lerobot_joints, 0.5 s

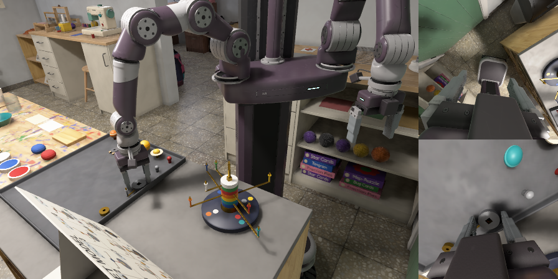R joints 66 50 30 85 0 15 93, 217 -544 25, 0 1 -100, -35 94 1, 58. L joints -12 14 29 106 0 31 12, 396 118 218, 0 0 -100, 0 -100 0, 94. Torso joints 764. Base. Camera 990 -377 621, -85 9 -51, 14 99 -6
{"right_j1.pos": 66.3, "right_j2.pos": 50.0, "right_j3.pos": 30.3, "right_j4.pos": 84.7, "right_j5.pos": 0.4, "right_j6.pos": 15.2, "right_j7.pos": 92.8, "right_grip.pos": 61, "left_j1.pos": -11.6, "left_j2.pos": 14.0, "left_j3.pos": 28.8, "left_j4.pos": 105.9, "left_j5.pos": 0.1, "left_j6.pos": 31.4, "left_j7.pos": 11.5, "left_grip.pos": 100, "t1.pos": 764.1, "forward.pos": 0.0, "left.pos": 0.0, "turn_left.pos": 0.0}

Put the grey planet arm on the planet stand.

{"right_j1.pos": 66.2, "right_j2.pos": 50.9, "right_j3.pos": 30.4, "right_j4.pos": 84.1, "right_j5.pos": -0.4, "right_j6.pos": 14.6, "right_j7.pos": 93.7, "right_grip.pos": 19, "left_j1.pos": -11.6, "left_j2.pos": 14.0, "left_j3.pos": 28.8, "left_j4.pos": 105.8, "left_j5.pos": 0.0, "left_j6.pos": 31.5, "left_j7.pos": 11.6, "left_grip.pos": 100, "t1.pos": 764.1, "forward.pos": 0.0, "left.pos": 0.0, "turn_left.pos": 0.0}
